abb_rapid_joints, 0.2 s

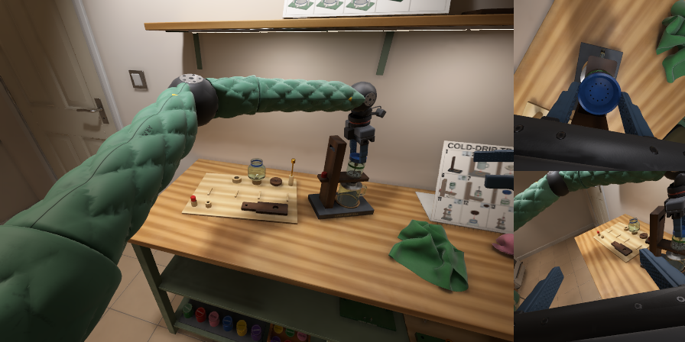R joints 32 51 -1 129 -68 69 -16, 600 -247 400, 23 93 -28, 96 -26 -7, 110. L joints 102 15 -102 71 -74 74 -10, 937 -82 233, 8 -17 -98, -90 -43 0, 56. Torso joints 598. Camera 149 25 600, 81 28 -52, 32 -95 -1
T_ROB_R: MoveAbsJ [32.2,51.1,-1.1,128.9,-68.4,68.8,-16.5], vmax, fine, tool0;
T_ROB_R: g_MoveTo 110.0;
T_ROB_L: MoveAbsJ [102.4,14.7,-101.9,71.3,-74.3,74.4,-9.8], vmax, fine, tool0;
T_ROB_L: g_MoveTo 56.3;
Set_torso [598.0];

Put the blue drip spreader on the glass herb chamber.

T_ROB_L: MoveAbsJ [102.3,14.7,-101.9,71.4,-74.4,74.4,-9.7], vmax, fine, tool0;
T_ROB_L: g_MoveTo 46.4;
